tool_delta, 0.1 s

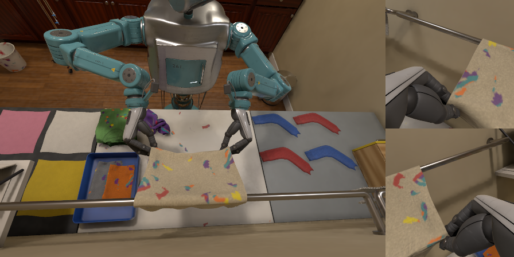R -75 500 169, 62 58 -52, -67 6 -74, 0, tips 12 40 124, 22 47 125, 5 47 125. L 141 499 178, -58 58 -57, -73 -6 69, 0, tips 15 -44 124, 22 -52 126, 6 -49 126. Base. Camera 905, 8 89 45, 100 -9 0

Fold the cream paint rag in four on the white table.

R496480479503499500500t507535482i496478488m501489493 L496520479496499500500t505465481i497526487m499513492 B500500500
